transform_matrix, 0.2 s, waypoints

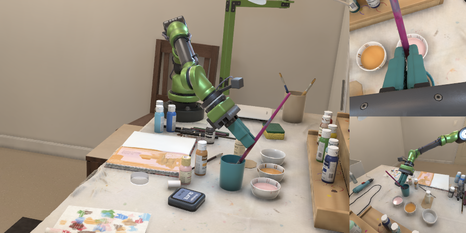R 613 -184 139, 60 45 -66, 61 -79 2, 8. Camera 1406 -894 527, -81 49 -30, 50 86 5
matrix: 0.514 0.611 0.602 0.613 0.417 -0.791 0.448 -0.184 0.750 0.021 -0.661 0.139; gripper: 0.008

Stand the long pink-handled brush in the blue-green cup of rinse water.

gripper: 0.034
